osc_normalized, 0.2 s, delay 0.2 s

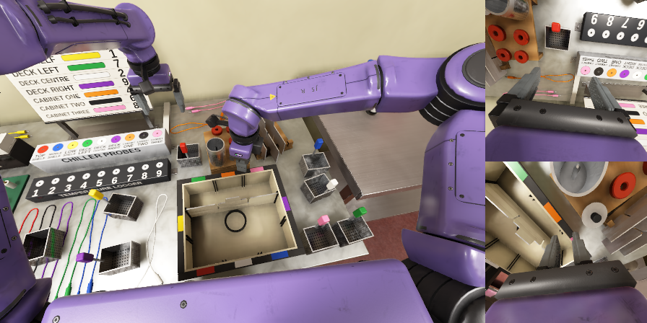R 424 -40 137, 0 1 -100, 93 -36 -1, 26. L 591 180 217, 0 0 -100, 0 100 0, 94. Base. Head -6 57. Camera 119 -7 621, 54 -5 -84, -10 -100 0

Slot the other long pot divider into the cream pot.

[0.194, -0.086, 0.006, 0.004, -0.003, -0.230, 0.44, 0.000, 0.000, 0.000, 0.000, 0.000, 0.000, -1.00, 0.000, 0.000, 0.000, 0.000, 0.000]
